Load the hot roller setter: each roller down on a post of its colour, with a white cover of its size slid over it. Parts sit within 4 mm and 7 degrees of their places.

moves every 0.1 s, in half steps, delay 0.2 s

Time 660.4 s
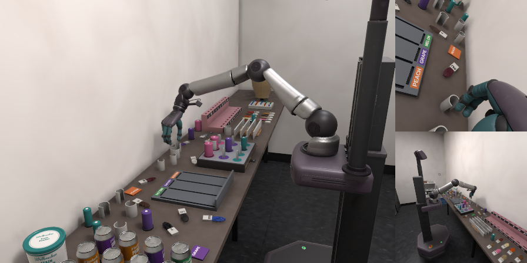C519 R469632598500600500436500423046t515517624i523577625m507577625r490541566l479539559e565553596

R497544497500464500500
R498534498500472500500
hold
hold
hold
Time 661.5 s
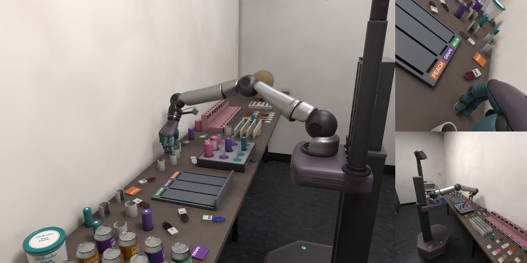C519 R467643598500600500461500408046t515517624i523577625m507577625r490541566l479539559e555569597

R502534500t500504500i500496500m500495500
Rt500504500i500496500
Rt500504500i500496500m500495500
Rt500504500i500496500m500495500
Rt500499500i500496500m500495500
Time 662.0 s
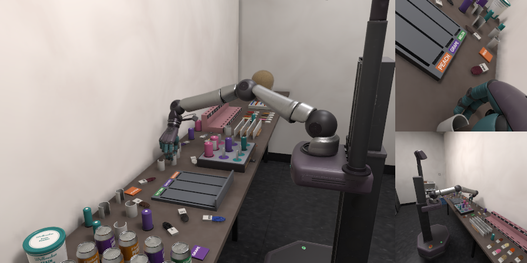C519 R466651598500600500461500408031t515524624i523569625m507569625r490541566l479539559e553574597

Rt500503500i500499500m500499500
Rt501513497i500496499m499496498r500500498l500500499
Rt502522494i499494498m499494497r500500497l500500497
Rt502523493i499491497m499491496l501500497
Ri499489497m500489496r500500497
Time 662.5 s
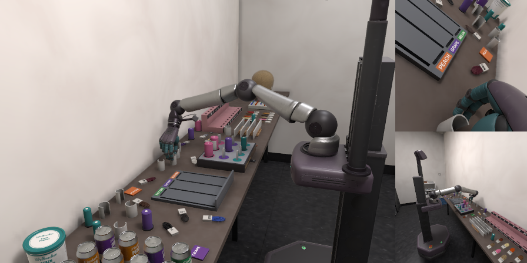C519 R466651598500600500461500408027t515526624i524567625m506567625r490541565l479539559e553574597

R502496498i498488497r500500497l501501498
R502480498500504502500t501514497i499491498m500493498l500500498
R502462500500508502500r500500497l500500498
R504444501500520500500l500500498
R506438501500532500500t501515496r500501497l500501498
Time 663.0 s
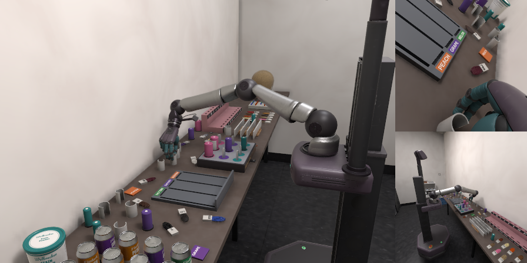C519 R466650598500600500461500408025t515527624i524567625m506566625r490540561l479540555e554574597

R510434500500544500500
R516432501500550500500
R522432503500552500500i498492498r500501498l500501499
R528434504500552502500
R534436505500552502500
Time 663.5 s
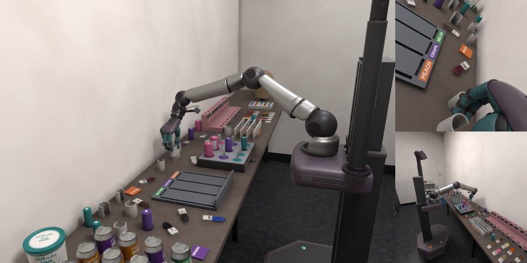C519 R468638598500600500440500420025t515527624i524567625m506566625r490541558l478541552e561561598

R538438504500552502500
R544442505500552500500
R548446506500554500500t501517495i499490497r499501499l500500499
R552450507500554500500t501516496i499491498
R556452508500554500500t501518494i498490497m500492497
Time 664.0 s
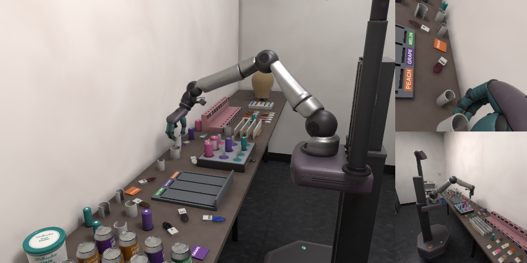C519 R474626599499600500416499445025t515527624i524567625m506566625r490542556l478541551e573543594

R558456508500552500500t502520494i498489497m500491497
R560460509500552500500t502521494i498488497
R561462509500552500500
R564464508500552500500
R564468508500552500500t501514497i499491498m500494498
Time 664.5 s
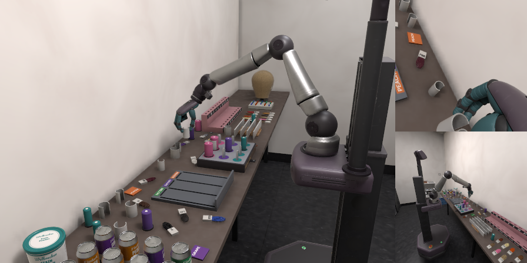C519 R485618601499600500402499478025t515527624i524567625m506566625r490543556l478541551e585528584

R566470508500552500500t501516495i499490497m500493497
R565474510500554500500t501514496i499491498m500494498
R567476510500554500500
R570480509500552500500t501515496
R570482509500552500500
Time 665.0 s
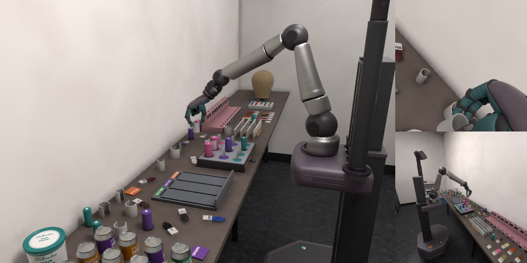C519 R497612603499600500401499514025t515527624i524567625m506566625r490543556l478541551e594518569

R571486511500552500500
R571490511500554500500
R571492511500554500500
R572494509500554500500t502516496i498491497m500493498
R572498509500552500500
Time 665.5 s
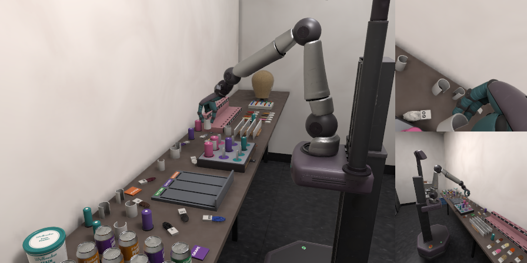C519 R510609605499600500412499547025t515527624i524567626m506566625r490543556l478541551e600513555

R572500509500552498500
R571502511500554498500t502518495i498490497m500492497
R571504511500554500500t501516496m500493498
R571506511500554500500t501515496i499491498m501494498
R571510511500554500500
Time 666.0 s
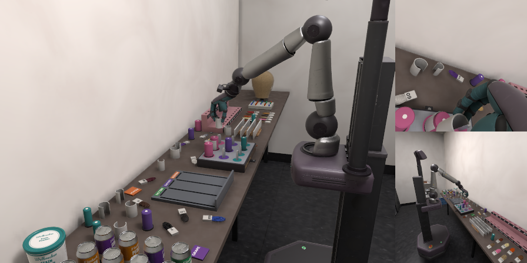C519 R524609607500600500434500575025t515527624i523567625m506565625r490543556l478541551e606511546

R569510511502554500500
R569512513502554500500
R569516511502554500500
R567518510500554500500
R565522510500552500500
